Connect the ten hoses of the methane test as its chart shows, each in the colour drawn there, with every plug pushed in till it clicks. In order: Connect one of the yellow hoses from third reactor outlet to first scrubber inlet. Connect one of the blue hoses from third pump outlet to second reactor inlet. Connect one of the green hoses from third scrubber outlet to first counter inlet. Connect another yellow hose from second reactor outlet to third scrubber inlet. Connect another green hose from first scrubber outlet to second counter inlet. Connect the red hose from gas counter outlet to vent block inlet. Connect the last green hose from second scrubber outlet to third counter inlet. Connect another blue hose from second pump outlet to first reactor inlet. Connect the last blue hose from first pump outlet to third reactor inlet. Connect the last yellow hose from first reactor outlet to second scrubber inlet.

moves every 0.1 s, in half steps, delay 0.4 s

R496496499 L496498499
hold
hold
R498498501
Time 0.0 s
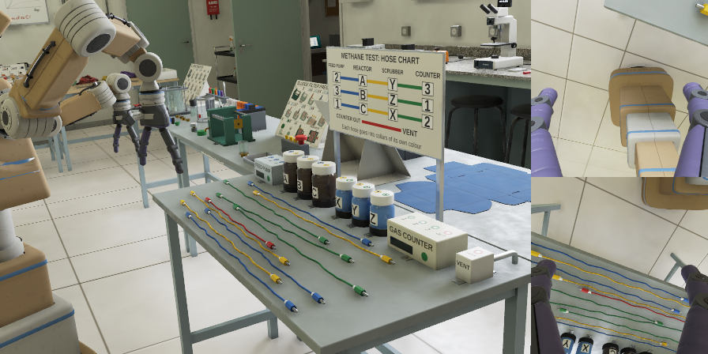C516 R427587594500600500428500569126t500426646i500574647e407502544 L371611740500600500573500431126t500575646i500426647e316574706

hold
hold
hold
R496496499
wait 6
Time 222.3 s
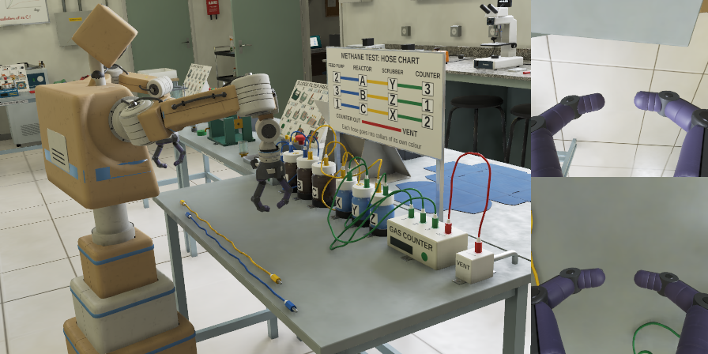C516 R494638637500600500583500556026t500478630i500521631e486549587 L399639780500600499416500445027t500522630i500479631e350552791

B475445486
B474444485
B474445485
B474444485
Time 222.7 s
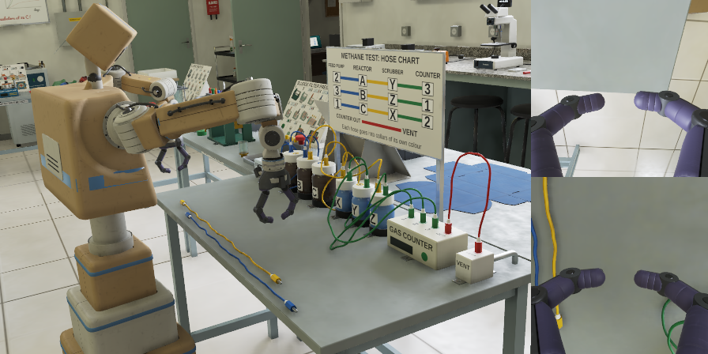C516 R496638613500600500585500553026t500478630i500521631e487549564 L406638759500600499415500448027t500522630i500479631e358552771

B476447486
B478450487
B479454488
B482460489
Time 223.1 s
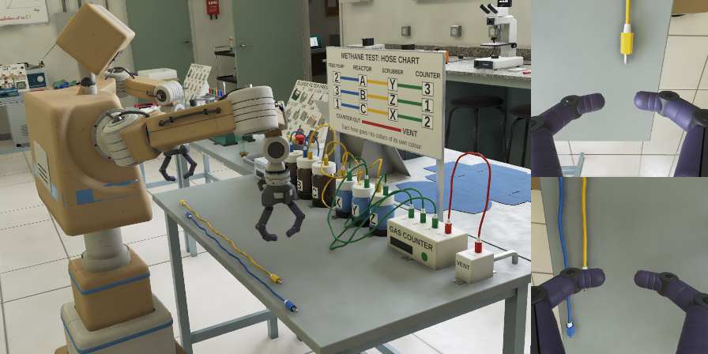C516 R498638580500600500587500550026t500478630i500521631e487549532 L415638730500600499412500452027t500522630i500479631e367552745

B485467491
L497500503500500500500 B488474493
B492481495
B495490498
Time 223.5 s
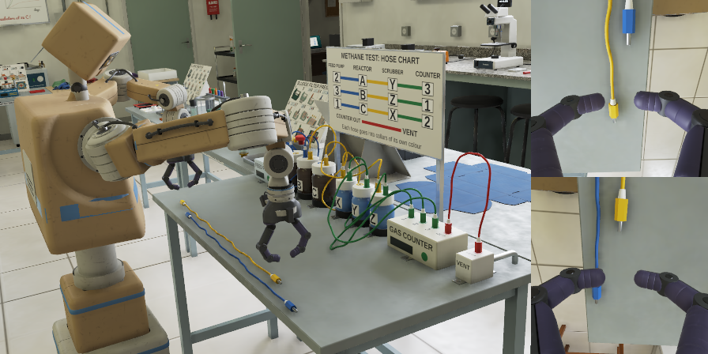C516 R499638551500600500589500546026t500478630i500521631e485549503 L422638704500600500410500456027t500522630i500479631e374552721

hold
hold
hold
hold
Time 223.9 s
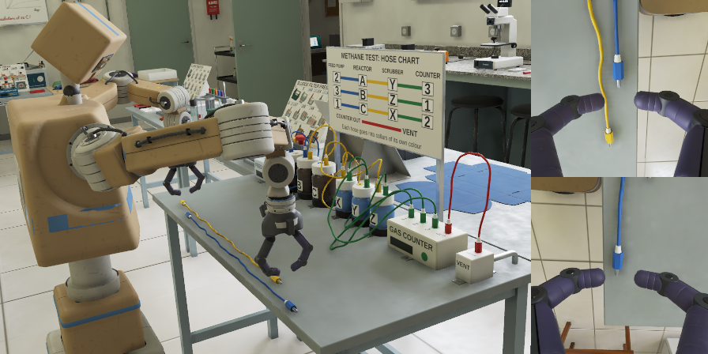C516 R499638535500600500590500544026t500478630i500521631e484549488 L425638690500600500409500458027t500522630i500479631e378552708

hold
hold
hold
R498508499 L499508498
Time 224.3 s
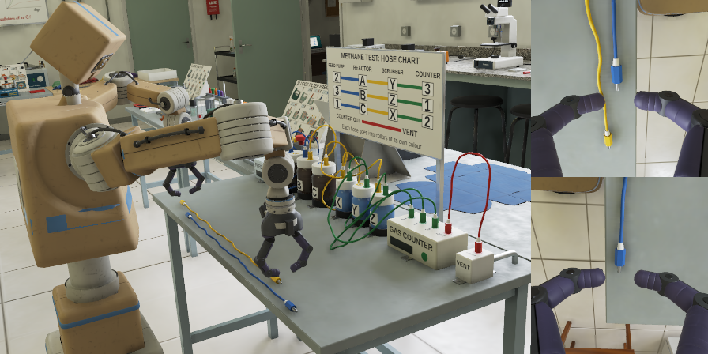C516 R499638535500600500590500544026t500478630i500521631e484549487 L425639690500600499409499458027t500522630i500479631e378552707

R499520498 L499522498e512506497
R501538498 L501540498e515504496
R501552498 L503552495
R501552498 L503552495
